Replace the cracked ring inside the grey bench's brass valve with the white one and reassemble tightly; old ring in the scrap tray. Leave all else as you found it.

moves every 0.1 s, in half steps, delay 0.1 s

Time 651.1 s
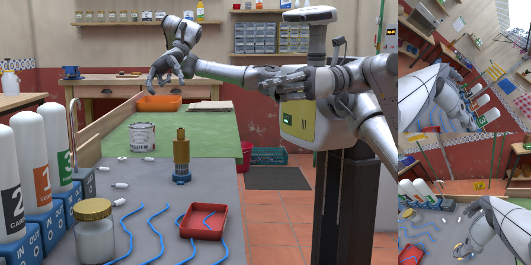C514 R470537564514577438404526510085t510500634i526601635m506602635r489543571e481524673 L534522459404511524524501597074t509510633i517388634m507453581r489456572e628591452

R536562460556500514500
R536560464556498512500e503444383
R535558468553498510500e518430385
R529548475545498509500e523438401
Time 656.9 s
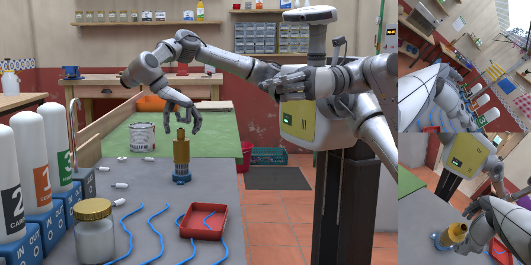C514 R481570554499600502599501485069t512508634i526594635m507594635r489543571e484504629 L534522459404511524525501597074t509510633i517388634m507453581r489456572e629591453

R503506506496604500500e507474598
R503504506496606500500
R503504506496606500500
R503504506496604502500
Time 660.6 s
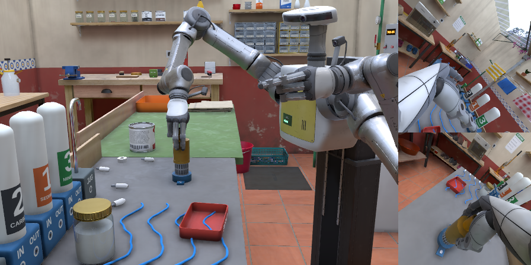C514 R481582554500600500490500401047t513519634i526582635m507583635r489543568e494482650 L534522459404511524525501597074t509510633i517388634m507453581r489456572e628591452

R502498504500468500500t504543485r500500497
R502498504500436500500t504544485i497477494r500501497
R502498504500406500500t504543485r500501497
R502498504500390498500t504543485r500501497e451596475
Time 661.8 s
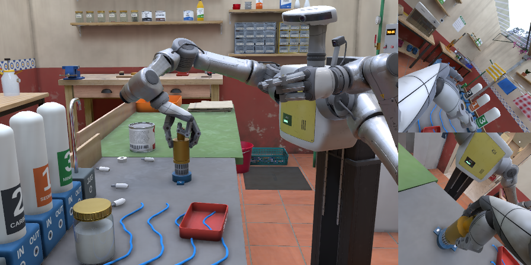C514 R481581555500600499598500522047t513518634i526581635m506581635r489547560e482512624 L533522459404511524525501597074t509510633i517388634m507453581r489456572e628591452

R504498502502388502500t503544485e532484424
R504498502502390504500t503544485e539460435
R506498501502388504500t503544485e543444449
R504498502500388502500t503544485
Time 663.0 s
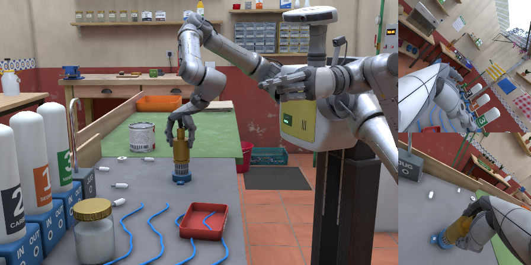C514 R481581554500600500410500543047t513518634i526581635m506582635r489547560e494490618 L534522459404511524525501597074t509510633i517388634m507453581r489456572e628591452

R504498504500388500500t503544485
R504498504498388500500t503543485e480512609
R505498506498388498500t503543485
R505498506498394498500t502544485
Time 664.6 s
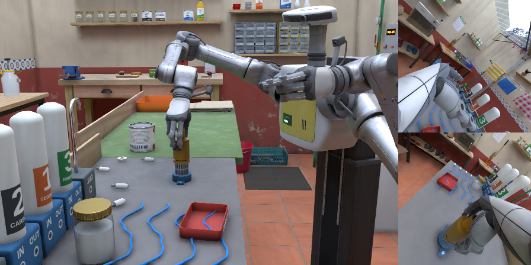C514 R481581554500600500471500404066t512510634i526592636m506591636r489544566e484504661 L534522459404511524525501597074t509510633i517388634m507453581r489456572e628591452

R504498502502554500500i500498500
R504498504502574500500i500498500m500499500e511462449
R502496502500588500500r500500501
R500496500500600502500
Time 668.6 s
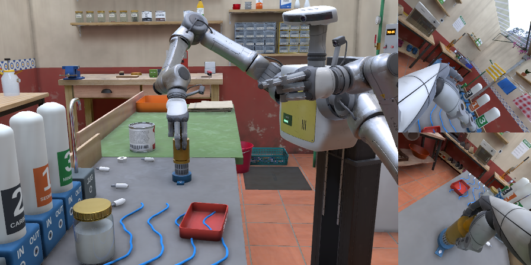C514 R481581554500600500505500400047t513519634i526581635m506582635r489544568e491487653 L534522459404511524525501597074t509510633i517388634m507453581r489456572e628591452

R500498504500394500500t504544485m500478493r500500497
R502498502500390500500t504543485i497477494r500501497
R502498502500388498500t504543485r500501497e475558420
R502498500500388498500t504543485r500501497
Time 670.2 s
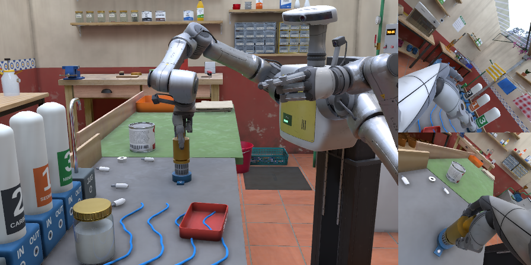C514 R481581554500600500485500599046t513519634i527580635m507582635r489546560e493499606 L534522459404511524525501597074t509510633i517388634m507453581r489456572e629591452

R506498503500388502500t503544485
R506498503500386500500t503544485
R507498505500386500500t503544485
R507498505500388502500t503544485
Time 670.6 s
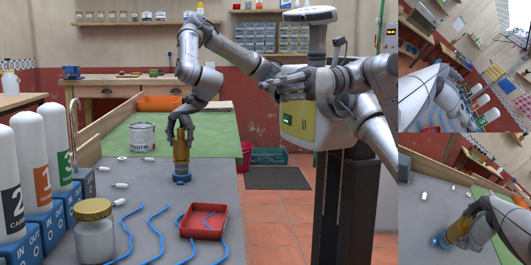C514 R481581554501600500417501556046t513519634i527580635m507582635r489546560e495490614 L534522459404511524525501597074t509510633i517388634m507453581r489456572e628591452

R505498506500388502500t503544485
R505498506500386500500t503544485
R505498506500386500500t503544485
R505498506498388500500t503544485
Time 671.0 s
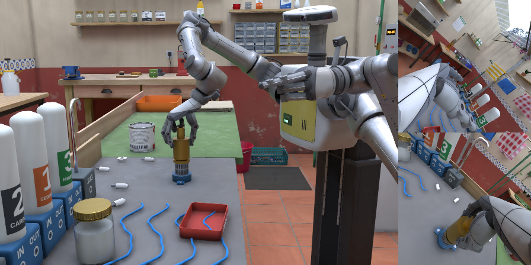C514 R481580554500600501403500477046t513519634i526580635m507582635r489546560e492487632 L534522459404511525525501597074t509510633i517388634m507453581r489456572e628591452

R503498508498394498500t503544485e481534603
R503498508500402498500t503544485
R503498506498414498500t501530493i498485497m500485496
R503498506496430498500t500507499i499496499m500496499
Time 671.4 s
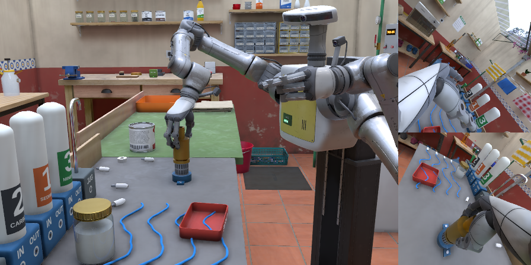C514 R481580554500600502445501417046t513519634i526581635m507582635r489546560e487494653 L534522459404511524525501597074t509510633i517388634m507453581r489456572e629591452

R501498506496450498500t500499500i500501500m500501500
R500498504498474500500
R500498502498490500500t500499500
R502498502t500499500i500499500m500499500
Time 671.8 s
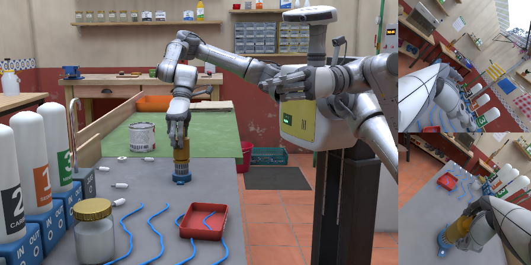C514 R481580554499600500472500404051t513517634i527584636m507585636r489546560e484503661 L534521459404511524525501597074t509510633i517388634m507453581r489456572e628591452

Rt500497500i500502500m500503500
Rt499493500i499507500m500507500r500498504
Ri499510500m500509500r500499506
R502500502500512500500t499497500i499506500m500505500r500499507
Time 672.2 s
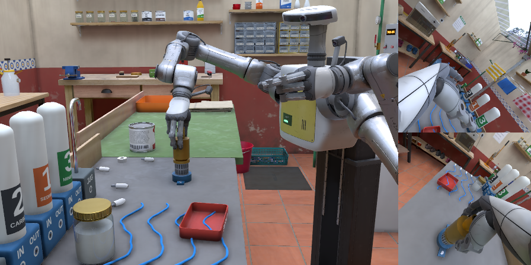C514 R481580555500600500473500404060t512512634i526588636m507589636r489545562e484504661 L534522459404511524525501597074t509510633i517388634m507453581r489456572e628591452

R502500502500528500500i500501500m500500499r500499506
R504498502502550500500t500501500i500498500r500499505
R504498504502570500500m500498500e515456450
R504496502500586500500
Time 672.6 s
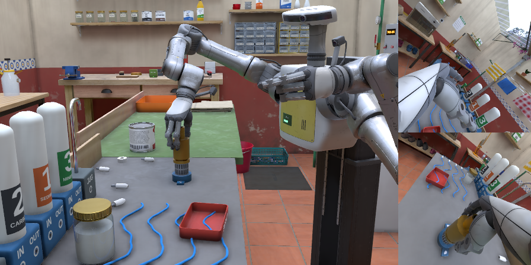C514 R481581555501600501448501415064t512511634i526591636m507591635r489544570e486498657 L534522459404511524525501597074t509510633i517388634m507453581r489456572e628591453

R500498502500598502500r500500501
R500496500500608502500
R502496500500612502500
R502498502502612502500
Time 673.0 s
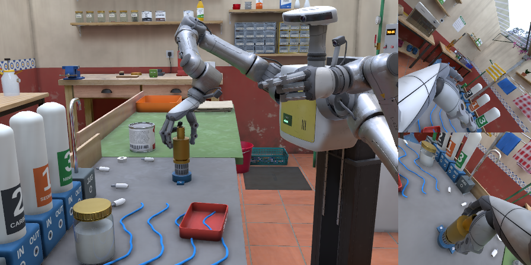C514 R481580554501600499404501472063t512511634i526591636m507590636r489544571e489490641 L534522459404511524525501597074t509510633i517388634m507453581r489456572e628591452

R502500504504612502500
R502500504504612502500e523508395
R502498504502612500500e522512407
R504498502502612500500
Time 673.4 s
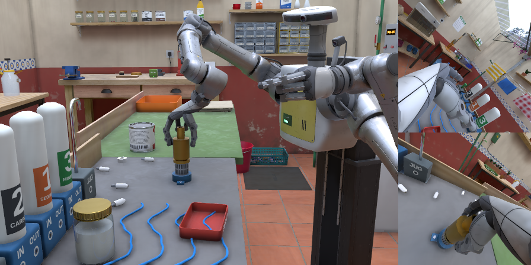C514 R481580554500600499414500551063t512511634i526591636m507590636r489544571e493490620 L534522459404511524525501597074t509510633i517388634m507453581r489456572e628591452

R504500502502610500500
R502500502502610500500
R500500504500612498500
R502500504500610498500
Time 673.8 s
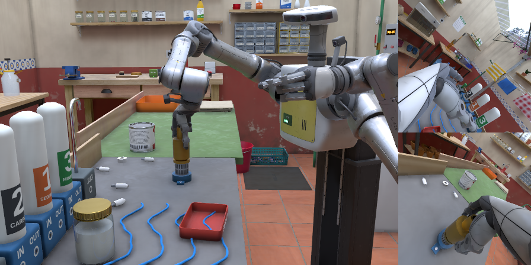C514 R481580554499600500480500598063t512511634i526591636m507590636r489544571e493497608 L534522459404511524525501597074t509510633i517388634m507453581r489456572e628591452

R502500504500610498500
R502500504500610498500
R500500504500612498500
R500500502498612500500
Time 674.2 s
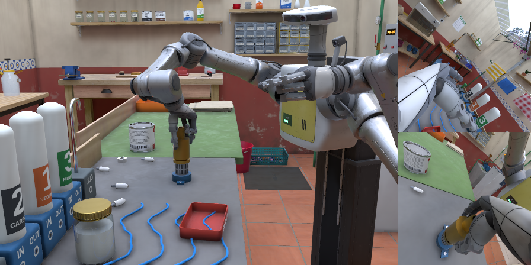C514 R481580554500600501558500582063t512511634i526591636m507590636r489544571e489508609 L534522459404511524525501597074t509510633i517388634m507453581r489456572e628591452

R500498504498612500500
R502498504498610498500e474508579
R502498504498610498500
R502498504496612498500
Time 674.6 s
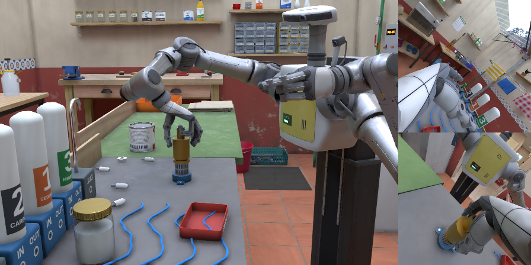C514 R481580554499600501599501513063t512511634i526591636m507590636r489544571e483511622 L534522459404511524525501597074t509510633i517388634m507453581r489456572e628591452

R502498504496612498500e493480605
R502496502496612498500
R502496502496612500500
R502496502496612500500
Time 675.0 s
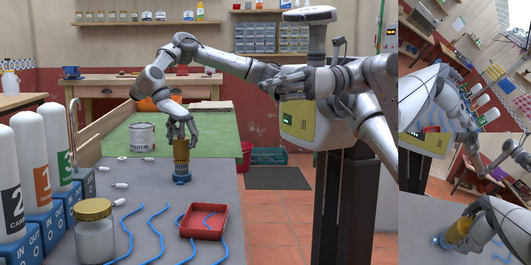C514 R481581554500600502577501436063t512511634i526591636m507590636r489544571e481506643 L534522459404511524525501597074t509510633i517388634m507453581r489456572e629591453

R500496502496612500500
R502496504496606500500t500502500i500498500m500498500
R502496504498584502500t501505500i500495500m500495500
R502496502498556502500m500495500
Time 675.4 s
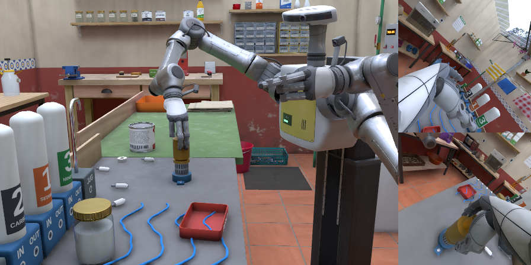C514 R481580555501600501509501400061t512512634i526589636m507589636r489544571e488492654 L534521459404511524525501597074t509510633i517388634m507453581r489456572e629591453

R500498502498530502500t501504500i500495500m500495500
Rt501504500i500495500m500495500
R500498504i500495500m500495500
Rt500499500i500498500m500499500
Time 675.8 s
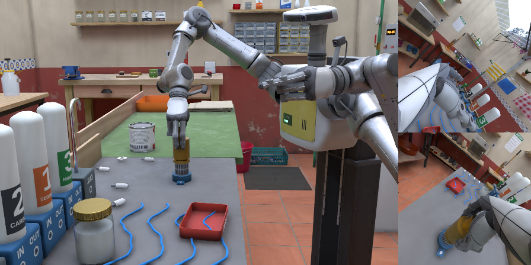C514 R481580554500600500489500401051t513516634i526584636m507584636r489544571e494482651 L534522459404511524525501597074t509510633i517388634m507453581r489456572e628591452

Rt501516498i499491499m500491498r500500499
R502498504500490500500t503533492i498483496m500484494r500500497
R500498504500476500500t504544486i497478494m499478492
R502498504500448500500t504542486r500500497
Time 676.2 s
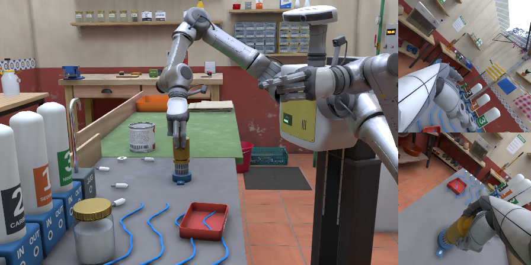C514 R481580554500600500494500400048t513518634i526582635m507582635r489544569e494483651 L534522459404511524525501597074t509510633i517388634m507453581r489456572e628591452

R502498504500416500500t504543485i498476494m499477492r500500497
R500498502500396498500t504543485r500500497e451598489
R502498502498390498500t504543485r500501497
R502498502498388498500t504543485r500501497
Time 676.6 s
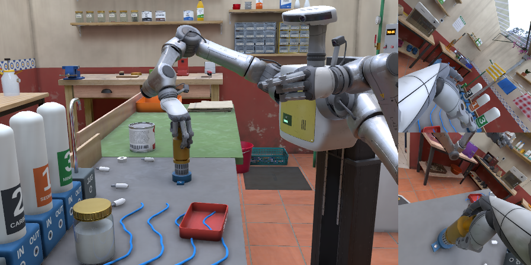C514 R481580555500600501554501416047t513519634i526582635m506582635r489544565e485499653 L533522459404511524525501597074t509510633i517388634m507453581r489456572e628591452

R502498502500390500500t504543485r500501497
R504498502500390500500t504543485r500501497
R504498502502388500500t504543485e504526387
R504498502502388500500t504544485r500501498
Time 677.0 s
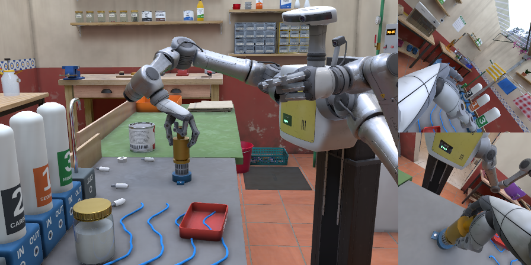C514 R481580555500600499599500483047t513519634i527581635m506582635r489546562e480510637 L534522459404511524525501597074t509510633i517388634m507453581r489456572e628591452

R504498500502388502500t504544485m501478493
R504498502502388502500t504544485e530494402
R506498501502388502500t504544485
R506498501502390502500t504544485e535472432
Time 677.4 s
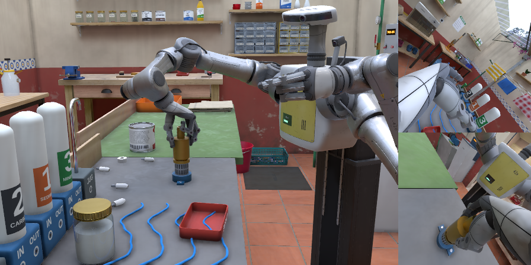C514 R481580554500600499579500561047t513518634i527581635m507582635r489546560e484512617 L534522459404511524525501597074t509510633i517388634m507453581r489456572e628591452

R504498502502388502500t504544485e542452443
R504498502502388502500t504544485e549434452
R504498504502388502500t504544485e543434473
R504498504500388502500t504544485
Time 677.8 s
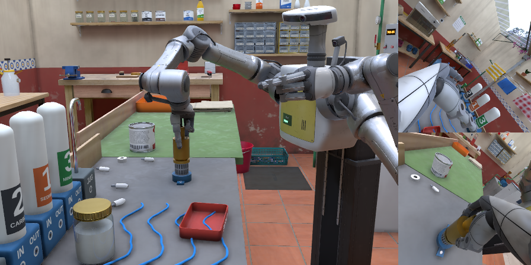C514 R481580554501600499510500600047t513519634i527581635m508582635r489546560e492502606 L534522459404511524525501597074t509510633i517388634m507453581r489456572e628591452

R504498504500388502500t504544485
R504498504500388502500t504544485
R504498504500388502500t504544485
R504498504500386502500t504544485
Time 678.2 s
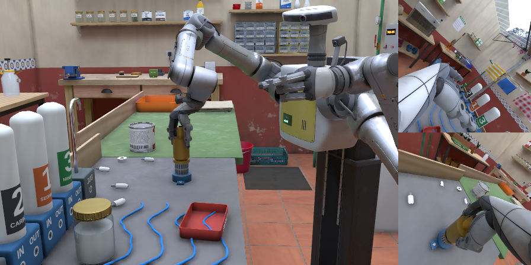C514 R481580554501600500434500575047t513519634i527581635m508582635r489546560e496491610 L534522459404511524525501597074t509510633i517388634m507453581r489456572e628591452

R504498504500386502500t504544485
R504498504498388500500t504544485
R504498504498388500500t504544485
R505498506498388500500t505544485
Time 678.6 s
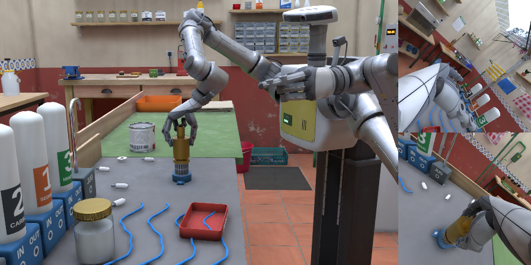C514 R481580554500600501400500502047t513519634i527581635m508582635r489546560e494486625 L534522459404511525525501597074t509510633i517388634m507453581r489456572e628591452

R505498506498388500500t505544485e478520609
R505498506498392500500t505544485i496477494
R505498506498400498500t505544485
R505498506498410498500t505543485
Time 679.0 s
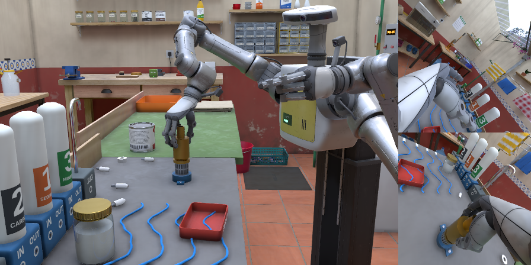C514 R481580554500600501429501429047t513519634i527582635m508582636r489546560e489490648 L534522459404511524525501597074t509510633i517388634m507453581r489456572e629591453

R502494504498426498500t505543485
R502488504496444498500t505543485
R502488504496468498500t505543485
Rt505543485
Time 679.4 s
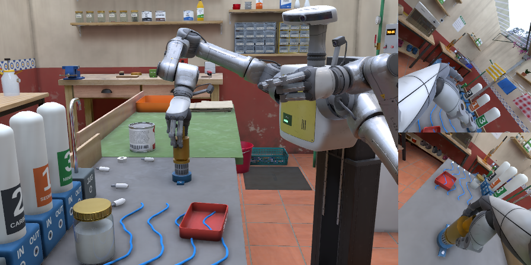C514 R481580554500600501471501404047t513519634i526582635m507582636r489546560e485501660 L533522459404511524525501597074t509510633i517388634m507453581r489456572e629591453

Rt505543485m499477492
Rt505543485
Rt505543485
R502492504t505543485
R502496504t505543485
R502498504t502525494i498487497m499487496
Rt500502500i500499500m500499500
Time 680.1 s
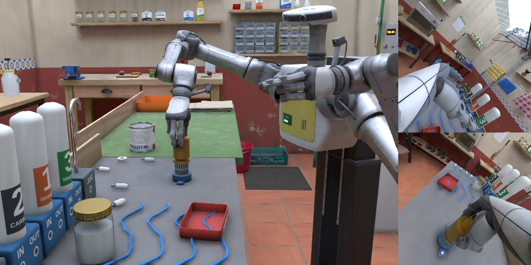C514 R481580554500600500473500404047t513519634i526582635m507582636r489546560e484503662 L534522459404511524525501597074t509510633i517388634m507453581r489456572e629591453

Rt500499500i500501500m500501500
hold
Rt500499500i499500500
Rm501500500
Rt499496500i500504500m500504500
Rt499495500i500506500m500506500r500498505
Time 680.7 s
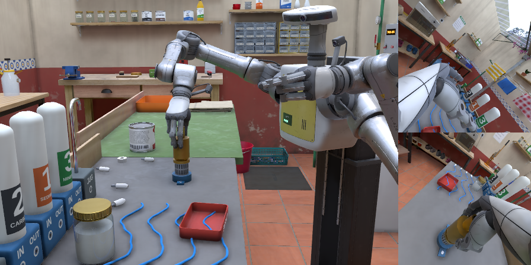C514 R481580555500600500473500404052t513517634i526585636m507585636r489546560e484503662 L534522459404511524525501597074t509510633i517388634m507453581r489456572e628591453

Rt500497500m499504499r500499506
Rt500500499i499501500m500500499r500499506
R502498502500506500500t500498500i500502500m500501500r500499506
R502498502500520500500i500501500m500501500r500499505
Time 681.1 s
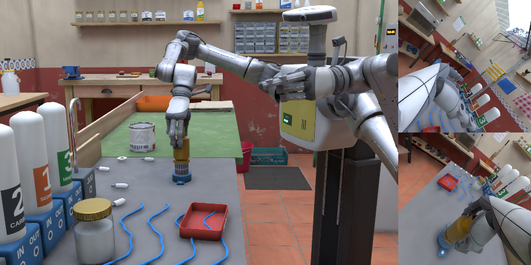C514 R481580555500600500473500404060t512513634i526590636m507590635r489545566e484503662 L534522459404511524525501597074t509510633i517388634m507453581r489456572e628591453

R504500502500540500500i500500499e518448466
R504500502500562500500i500499500
R502496502500580502500
R500496502502590502500t500501500
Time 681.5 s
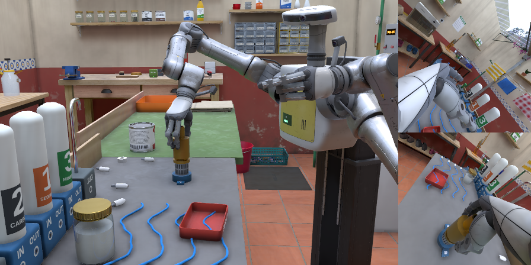C514 R481580554501600500447500415063t512511634i526590635m507590635r489544571e487494655 L534522459404511524525501597074t509510633i517388634m507453581r489456572e629591453

R500496502502596502500
R500498502500598502500e523472397
R502498502500598502500
R502498504502598502500
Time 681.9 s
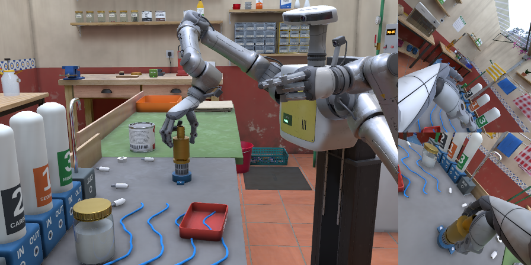C514 R481580554501600499405501468063t512511634i526590636m507591635r489544571e492485638 L534522459404511524525501597074t509510633i517388634m507453581r489456572e628591452

R502498504504598502500e520504403
R502500502502598500500
R502500502502592500500t500502500i500498500m500498500
R504500504502574500500t501505500i500495500m500495500
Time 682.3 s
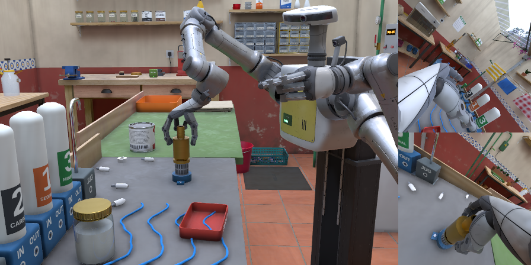C514 R481579554500600499408500539063t512512634i526590636m507591635r489544571e496485619 L534522459404511524525501597074t509510633i517388634m507453581r489456572e628591452

R504500504502550500500
R502500504502526500500t501504500i500495500m500495500
Rt501504500i500495500m500495500
Ri500494500m500495500
